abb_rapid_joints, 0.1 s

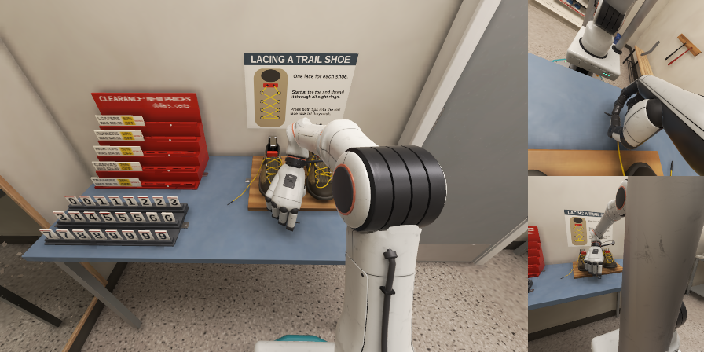R joints -5 21 93 -27 123 160, 482 79 20, 1 1 -100, -94 34 0, 0, tips 26 58 155, 30 75 157, 9 63 93, -15 60 83, -31 58 76. Torso joints 309. Base. Camera 27 158 587, 78 1 -63, 2 -100 0
MoveAbsJ [-5.3,21.2,93.0,-27.5,123.4,160.0], vmax, fine, tool0;
g_MoveTo 0.0;
Set_thumb [25.5,58.0,155.1];
Set_index [29.6,74.9,156.9];
Set_middle [9.4,62.9,93.5];
Set_ring [-14.6,59.6,83.2];
Set_little [-31.0,57.5,75.8];
Set_torso [309.5];
Set_base [0.0,0.0,0.0];

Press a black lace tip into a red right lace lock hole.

MoveAbsJ [-10.5,21.1,89.8,-41.2,129.1,143.6], vmax, fine, tool0;
Set_thumb [26.6,73.3,146.5];
Set_index [29.5,60.0,147.9];
Set_middle [9.4,62.9,92.9];
Set_ring [-14.6,59.6,82.3];
Set_little [-30.0,58.5,74.9];
